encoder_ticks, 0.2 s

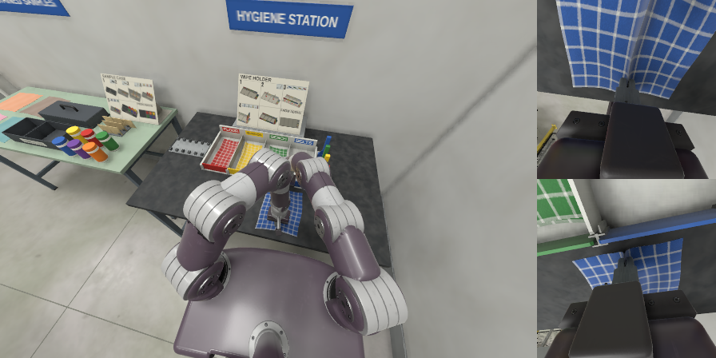R joints -22 81 0 58 0 41 27, 543 7 26, 0 -1 -100, -7 -100 1, 2. L joints -31 40 48 85 -1 7 28, 346 19 27, 0 0 -100, -8 -100 0, 2. Torso joints 825. Base. Camera 15 12 865, 57 9 -82, 16 -99 0
1795,2974,2053,2706,2043,2509,2351,2,1695,2503,2593,3013,2035,2130,2362,2,825,0,0,2048

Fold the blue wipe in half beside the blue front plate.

1799,2941,2057,2733,2043,2515,2348,0,1691,2471,2586,3035,2037,2149,2365,0,826,0,0,2048
